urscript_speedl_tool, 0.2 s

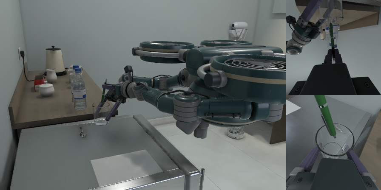R -191 440 1048, -46 63 -63, -81 0 59, 74. L -158 282 1017, -69 12 71, -72 0 -70, 8. Camera 473, 0 30 95, 100 -1 0

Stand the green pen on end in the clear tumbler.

speedl(in_tool([0.000, 0.000, 0.000, 0.00, 0.00, 0.00]), a=5) # right
rq_move(37) # right
speedl(in_tool([0.132, -0.003, 0.034, 0.03, 0.22, -0.05]), a=5) # left
rq_move(238) # left
